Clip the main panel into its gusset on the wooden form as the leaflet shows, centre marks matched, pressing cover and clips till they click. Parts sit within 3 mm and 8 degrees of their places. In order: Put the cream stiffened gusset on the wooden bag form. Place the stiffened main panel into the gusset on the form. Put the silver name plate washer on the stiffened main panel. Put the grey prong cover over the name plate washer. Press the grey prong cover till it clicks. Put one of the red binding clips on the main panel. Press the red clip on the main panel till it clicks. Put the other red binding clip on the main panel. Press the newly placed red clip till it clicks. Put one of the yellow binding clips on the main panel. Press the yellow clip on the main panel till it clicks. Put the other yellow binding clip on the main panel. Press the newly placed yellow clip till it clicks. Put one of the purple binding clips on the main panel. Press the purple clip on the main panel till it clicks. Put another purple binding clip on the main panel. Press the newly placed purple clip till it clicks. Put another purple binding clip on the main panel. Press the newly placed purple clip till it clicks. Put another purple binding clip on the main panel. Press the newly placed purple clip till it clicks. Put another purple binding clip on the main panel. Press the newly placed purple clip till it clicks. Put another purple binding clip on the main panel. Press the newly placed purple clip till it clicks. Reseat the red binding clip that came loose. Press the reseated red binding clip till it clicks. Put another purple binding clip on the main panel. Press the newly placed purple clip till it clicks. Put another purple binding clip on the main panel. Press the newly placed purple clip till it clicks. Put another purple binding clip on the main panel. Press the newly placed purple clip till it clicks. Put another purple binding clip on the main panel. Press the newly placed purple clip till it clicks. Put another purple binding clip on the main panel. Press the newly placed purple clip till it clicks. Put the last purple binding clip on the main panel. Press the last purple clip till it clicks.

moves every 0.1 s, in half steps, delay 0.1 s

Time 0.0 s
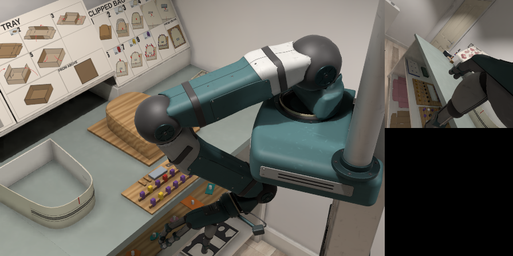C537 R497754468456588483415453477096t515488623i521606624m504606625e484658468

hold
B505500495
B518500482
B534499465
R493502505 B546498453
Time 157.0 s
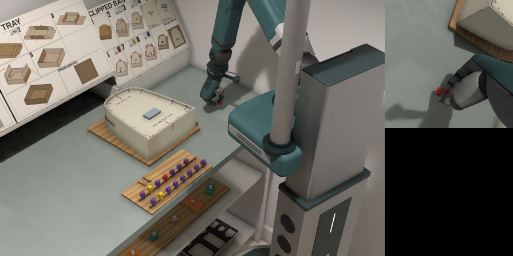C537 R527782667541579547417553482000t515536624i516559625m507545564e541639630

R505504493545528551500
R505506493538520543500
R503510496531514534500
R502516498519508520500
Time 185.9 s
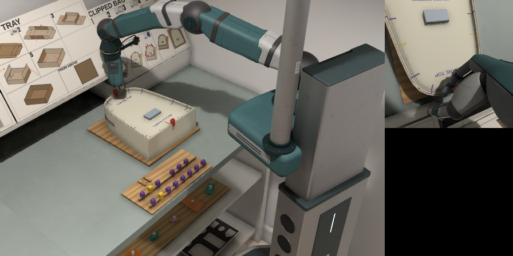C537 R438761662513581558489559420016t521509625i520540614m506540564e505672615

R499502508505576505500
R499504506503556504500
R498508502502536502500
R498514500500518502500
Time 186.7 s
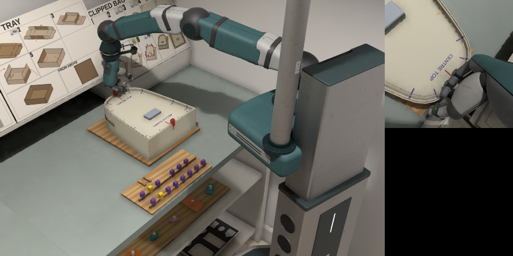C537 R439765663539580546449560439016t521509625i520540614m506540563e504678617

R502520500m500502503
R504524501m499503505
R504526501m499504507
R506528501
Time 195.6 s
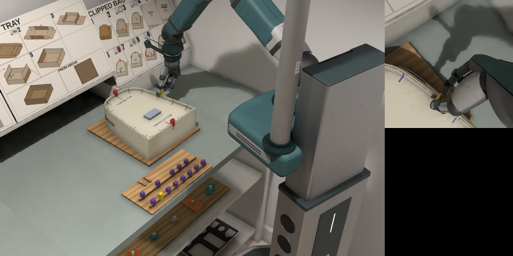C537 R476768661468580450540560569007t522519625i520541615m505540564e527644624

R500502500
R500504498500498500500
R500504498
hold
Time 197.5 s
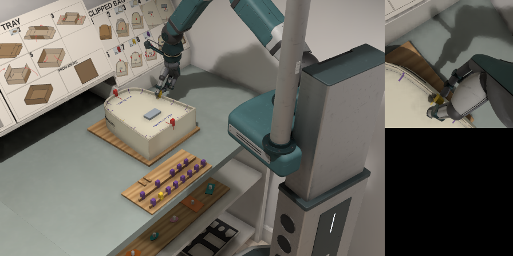C537 R476769660468580450540560570018t521507625i520539614m505540564e527644624

R494462497498500498500
R482458484498502498500
R463472466498502498500
R451490452498504498500
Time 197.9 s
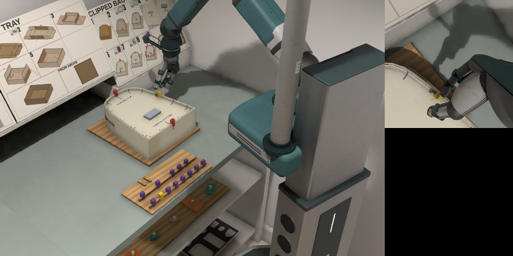C537 R474762659468580449541560569017t521508625i520539614m505540564e528641621

R456504459
R470510474498502498500
R486514488
R497518494
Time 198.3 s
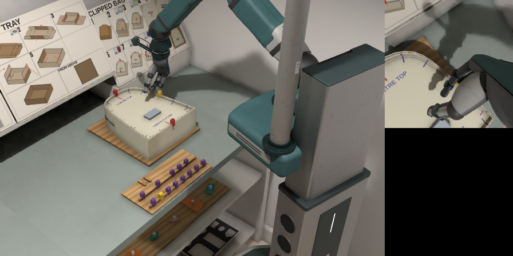C537 R466762652468580449543560567017t521508625i520539614m505540564e524642617

R500518498
R502516500
R502516500m500500501
R502520498500500500500m500501502
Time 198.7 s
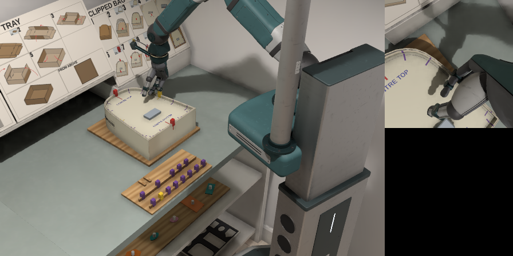C537 R465765651468580449543560567016t521508625i520539614m505540563e523643618

R501522496m500502505
R501524496m500504507
Rm500504507
R501524494
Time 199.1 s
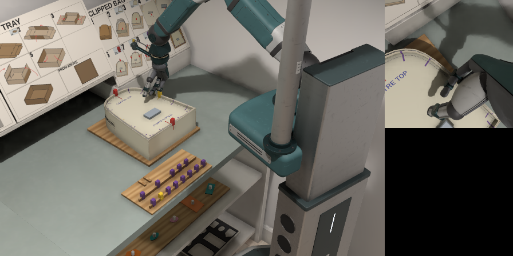C537 R466766651468580449543560568016t521508625i520539614m505539561e522644618

Rm500505506
hold
Rt500499500m500502502
R501512494m500501502
R501498492m500500503
R501478476500494500500
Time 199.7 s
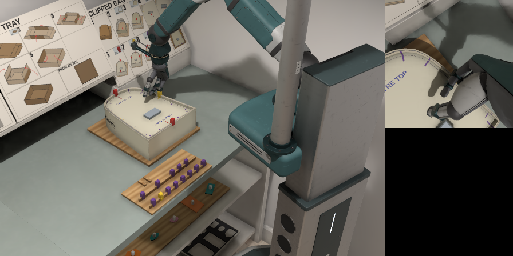C537 R466766651468580449543560567017t521508625i520539614m505539560e522644618

R504466455500484502500m501500503
R507470427502470502500m500501502
R509488402502460502500m500501501
R511498386502454502500
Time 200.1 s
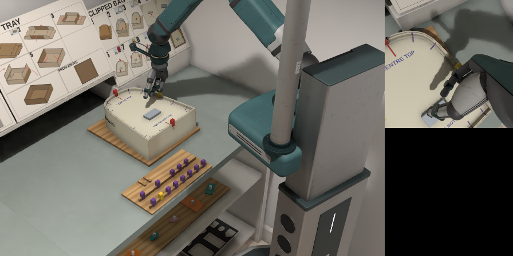C537 R467760640475580445532560573017t521508625i520539614m506540564e524638613

R510498380502452502500
R510498378502452502500
R510500376500452502500
R510500376500452502500
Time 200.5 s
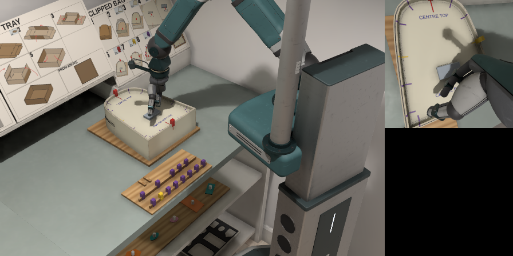C537 R469760614494580441504559580017t521507625i520539614m506540564e525632601

R510500376502452502500
R510508374500452502500
R508516374500450502500
R506530376500450502500
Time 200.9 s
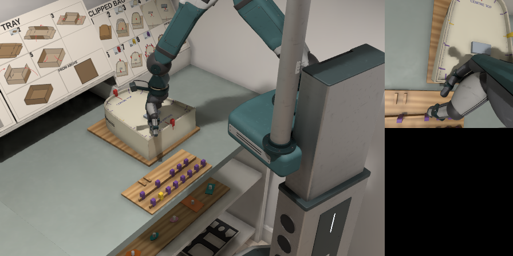C537 R472761588513581443475558577017t521507625i520539614m506540564e524628588

R506542378501452504500
R507554382501452504500
R507562386501452504500
R505562397501456504500
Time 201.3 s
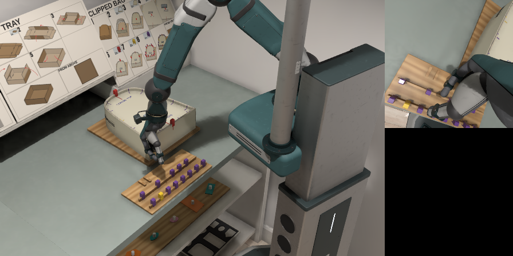C537 R474771564530582452448557564017t521507625i520539614m506540564e518632576

R505556413500464502500
R503546445500478502500
R501536474
R501520492
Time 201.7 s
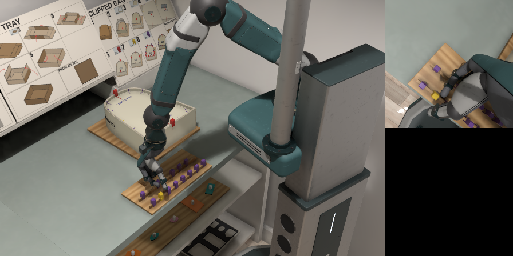C537 R475780550539583460435556551017t521507625i520539614m506540564e511640565

R502508498500500500500
R500500500
hold
hold
hold
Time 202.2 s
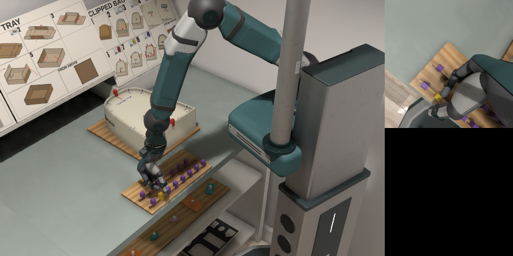C537 R475783549539583460434556551017t521507625i520539614m506540564e510642564

R498512500
R498524500500502502500
R498530500
R500528500
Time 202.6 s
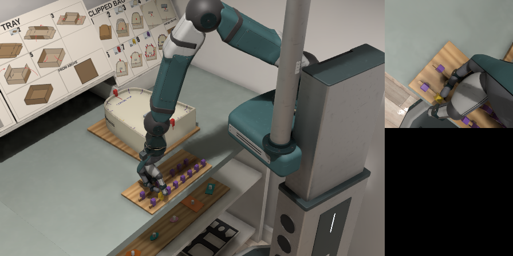C537 R475785549539583460435556551017t521507625i520539614m506540564e509644564

R502518500
hold
Ri500501500
Rm499500499
Rt499510500
R500500500500500500500i500501499
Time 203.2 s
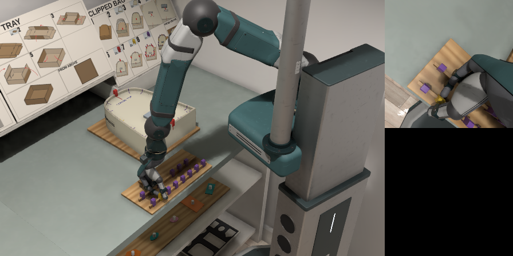C537 R475789549538583459434555551017t521507625i520539613m505540564e507647563

Rt499509500
Rt500507500i500500499m501500500
Rt500507500
Rt501507500i500499499
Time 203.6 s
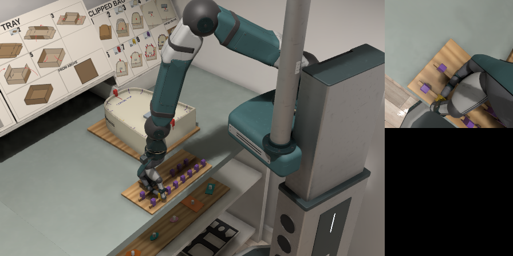C537 R475789549538583459434555551009t520516625i520539612m505540563e507647563

Rt502506500i500497499
hold
hold
hold
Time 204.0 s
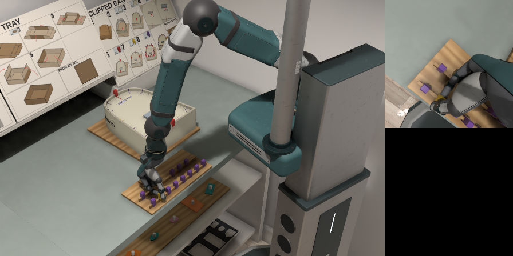C537 R475789549538583459434555551008t521517626i520539612m506540563e507647563

R502494500
R502484500
R500472502
R495462507500496500500
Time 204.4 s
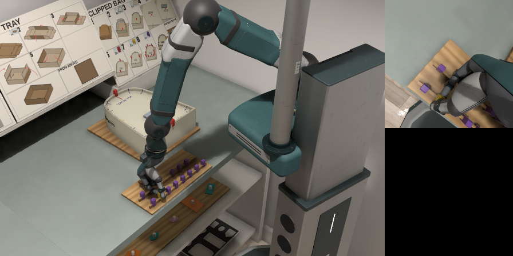C537 R475787549538583459434555551008t521517626i520539613m506540563e508646564

R480456529502480500500
R462454551504464499500
R447450572506450499500
R440446582506442499500
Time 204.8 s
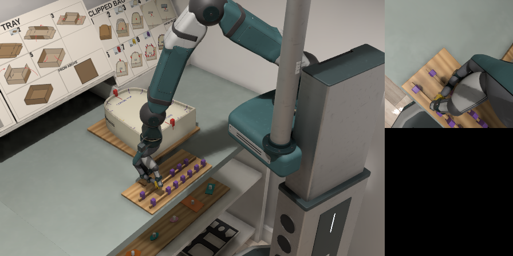C537 R471779555543584466428554543007t522518626i520539613m506540563e511641568

R439446589506440499500
R439450589506440499500
R437456591506438499500
R440464593506438499500
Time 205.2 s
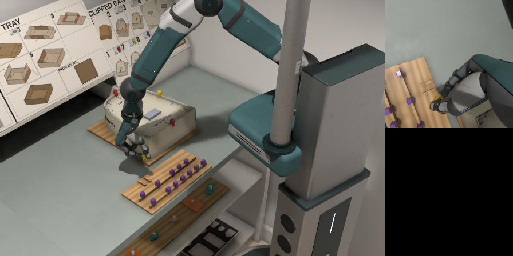C537 R459768573553585491416553513007t522518626i520539613m506540563e512639577

R440476595506438497500
R442484596506438497500
R442492596506438499500
R444498596506438499500
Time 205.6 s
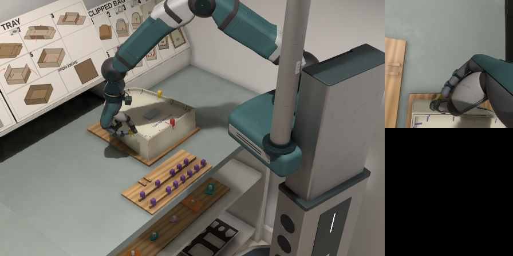C537 R447762594552583518420555478007t522518626i520539613m506540563e508645585

R451504587504444499500
R459508574504452499500
R476514548502470500500
R491520521
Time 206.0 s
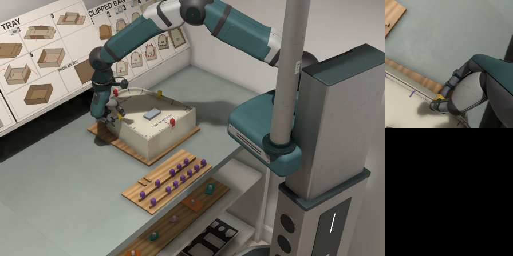C537 R436763613541582539435557450007t522518626i520539613m506540563e503655593

R497516506
hold
R500500500500498502500
hold
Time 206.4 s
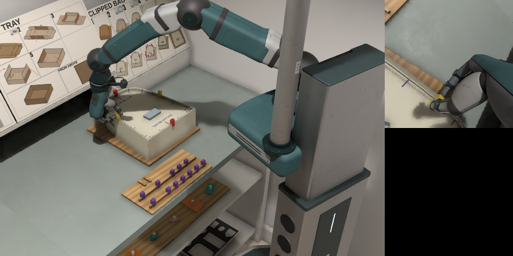C537 R434766616539582542438557447007t522518626i520539613m506540563e502658594

R502500500500500500500
hold
R502500500
R504500499
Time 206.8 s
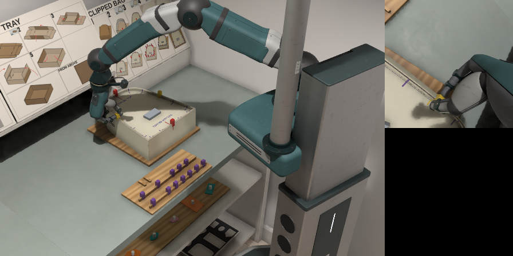C537 R435766616539582542438557447007t522518626i520539613m506540563e502658594

R506502499
R506504501
R504506501
R502508502
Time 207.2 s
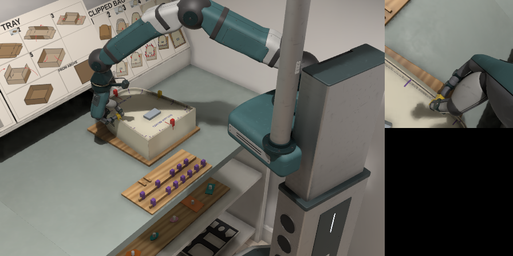C537 R435766616539582542438557447007t522518626i520539613m506540563e502657594

hold
hold
R500500500
hold
Rt501492500i500498498
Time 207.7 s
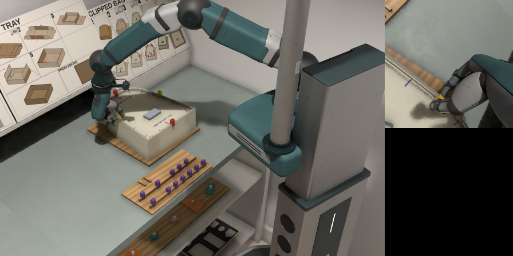C537 R436767616539582542438557447007t522518626i520539613m506540563e502658594

Rt503490500
Rt504490500i500498498
Rt501491499
Rt498495499
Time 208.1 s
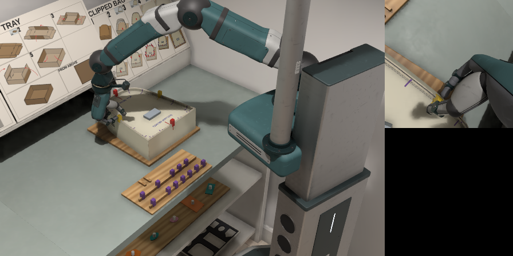C537 R436767616539582542438557447015t524509626i520537611m506540563e502658594

Rt496498500i500501501
Rt497501500
Rt498502500
hold
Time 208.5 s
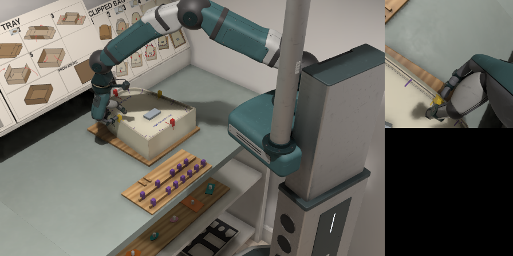C537 R436767616539582542438557447019t522504625i520538611m506540563e502658594

hold
Rt500501500
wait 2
R498486498t500502500
R502474500
R522470513499500496500
R548474528499500492500
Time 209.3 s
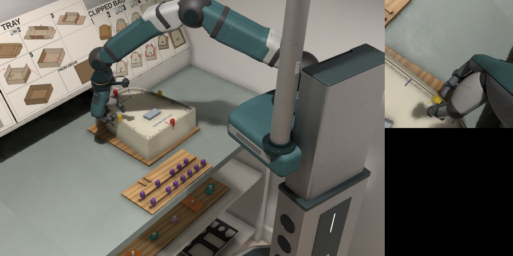C537 R436764616539582542438557447016t521508625i520538612m506540563e503656594

R559484535497500490500
R555496531497500490500
R535510520
R515520510
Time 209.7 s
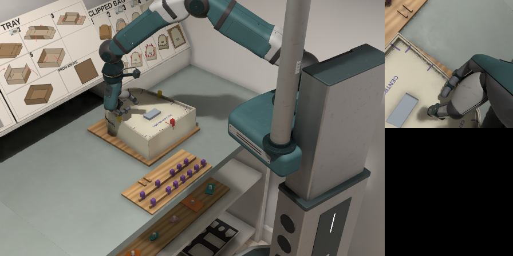C537 R446761622543580541441560446016t521509625i520538612m506540563e507650597

R504522501
R502518500
R500516498m500500501
R502520500
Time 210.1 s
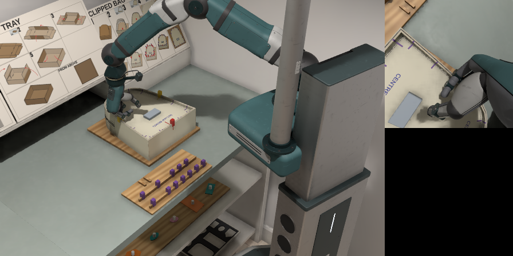C537 R448765623544580541441560446015t521509625i520538612m506540562e507652598

R502522500m499502505
R504524501m499503507
R506524501
Rm500504507
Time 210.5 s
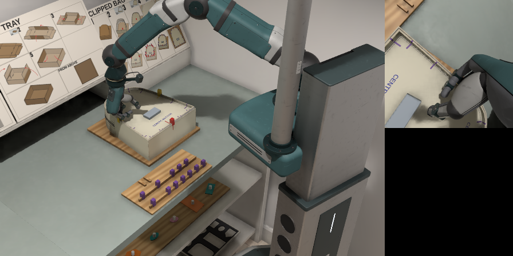C537 R448766622543580541440559446015t521509625i520538612m505538561e506652598

Rm500505506
hold
R506522501t500498500m501502501
R506510501
R508494499497502492500
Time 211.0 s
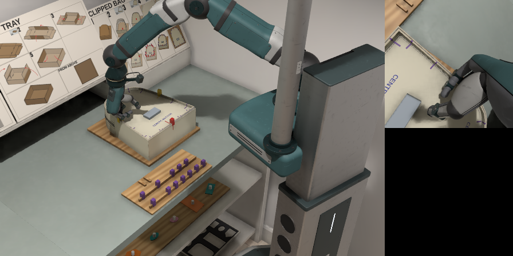C537 R448766622542581542440559446015t521508625i520538612m505539560e506652598

R517476490497512494500m500500503
R531464474500524498500m499500503
R550470447500544502500m499500503
R569486428501562504500m500501502
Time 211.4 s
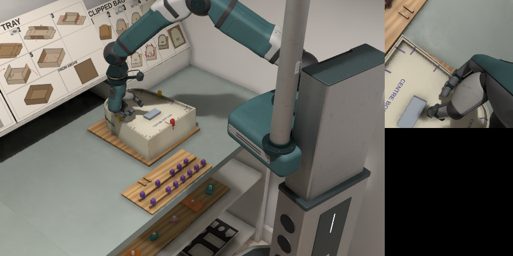C537 R451762620547580537437560451017t521507625i520538612m506539563e509647597

R580496419499572506500
R586498416499574506500
R588500416497576506500m500500499
R588508418497576506500
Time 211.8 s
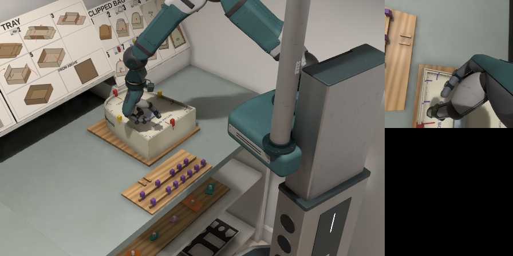C537 R465760605555582516420557481017t521507625i520538612m506540564e518634590

R581538429495580507500
R573570442493584507500
R555590460493576507500
R537592477495562507500
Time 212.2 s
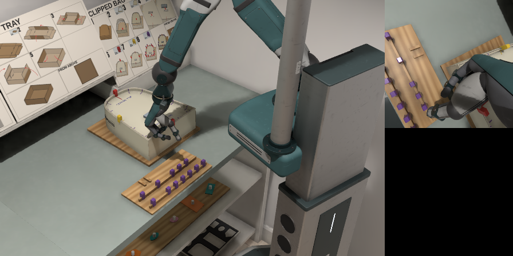C537 R484768586548585478421553531017t521507625i520538612m506540564e522629585

R521572489497538504500
R509546495498516502500
R504522497
R502508500
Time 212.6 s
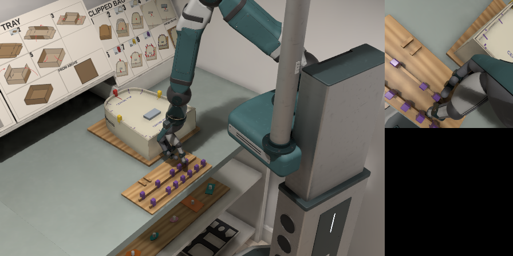C537 R489783582536585463432552552017t521507625i520538612m506540564e514638586

R500500502500500500500
hold
R500502500
R500510498
R498520498
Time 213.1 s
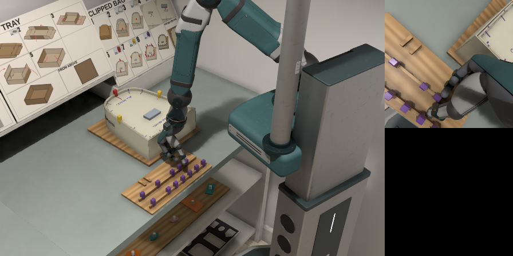C537 R489784582536585463432552553017t521507625i520538612m506540564e513639586

R498528498500502500500
R500526500
R502516500
hold
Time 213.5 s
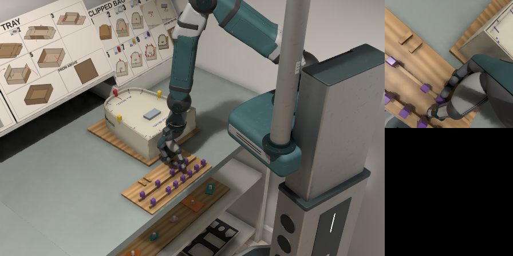C537 R488789582536585462433552553017t521507625i520538612m506540564e510643586

hold
hold
Rt499511500
hold
Rt500510500
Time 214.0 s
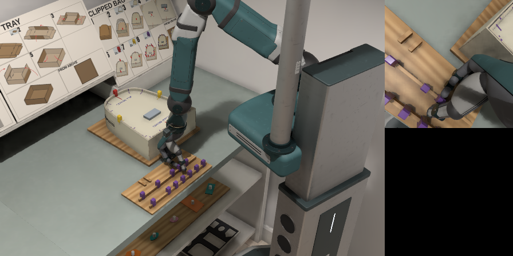C537 R489789582536585462433552553015t521509625i520538612m506540564e509643586

Rt500507500
Rt500509499i500499499
Rt501509499
Rt502509499i500497498
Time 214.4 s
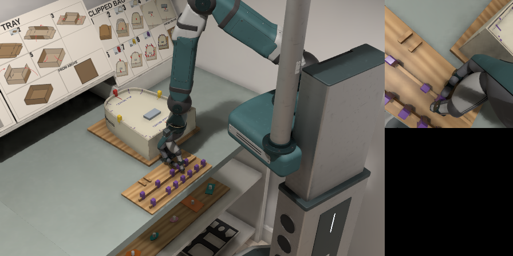C537 R489789582536585462433552553009t520516625i520539612m506540564e509643586

Rt502507500
Rt502505500
Rt502504500
hold
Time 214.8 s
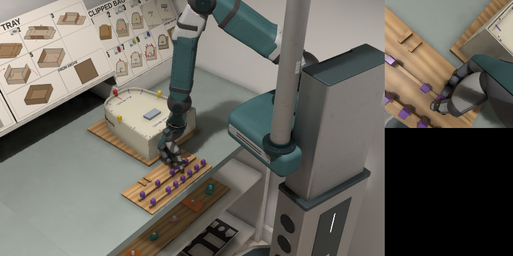C537 R489789582536585462433552553007t521517625i520539613m506540564e509643586

hold
R500492500
R500482502
R501466504
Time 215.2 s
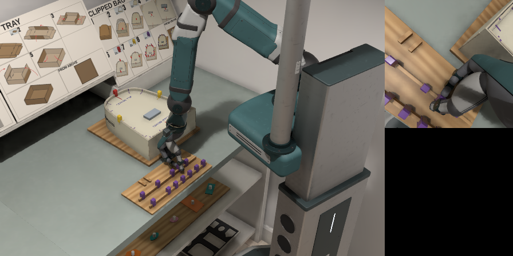C537 R488789582536585462433552553008t522517625i520539613m506540564e510643586

R502452512t497502500i500497498
R501436536i500496497
R500422563502498500500
R501412583504498499500i500496496
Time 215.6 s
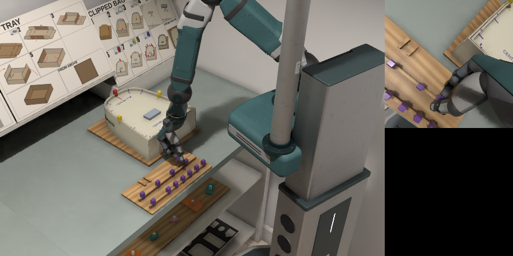C537 R488779585536586463433551553008t520517626i520539612m506540564e516635588

R502410593t502503500
R500430609504500499500
R500456623504500499500
R500488625504500499500
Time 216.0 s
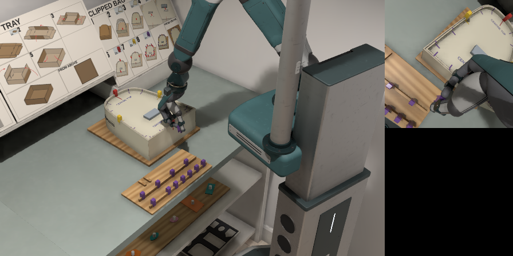C537 R489762604535587465432549554008t521516626i520537611m506540564e531625594

R500510611504498499500
R502526574
R503530538
R502522514500500500500
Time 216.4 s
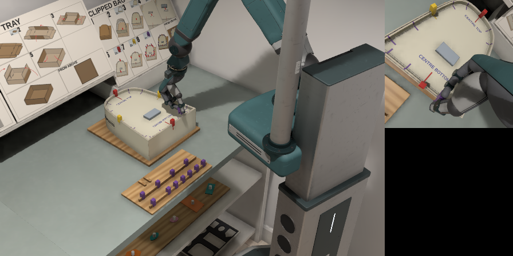C537 R489762625536587468432549555008t521516626i520537610m506540564e532628604

hold
hold
hold
R500504500500504502500
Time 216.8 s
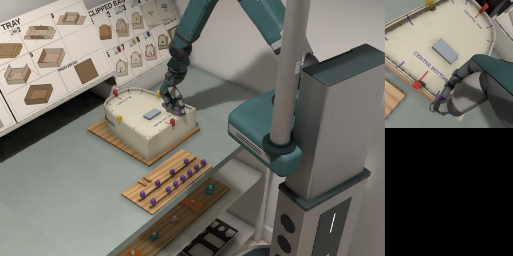C537 R489765627536587468432549555008t521516626i520537610m506540564e530629606

R502510500500506502500
R502514500500506500500
R502512500
R502508500500500500500
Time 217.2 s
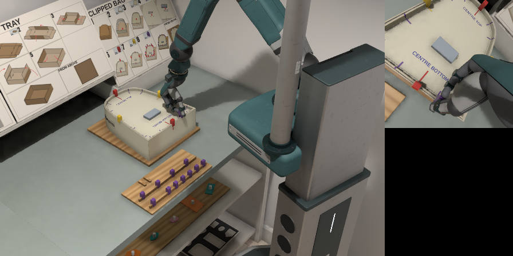C537 R489767627535587466434548558008t521516626i520537610m506540564e529630607

R502502500
hold
hold
Rt502492500i500499500
Rt504490499i500499500
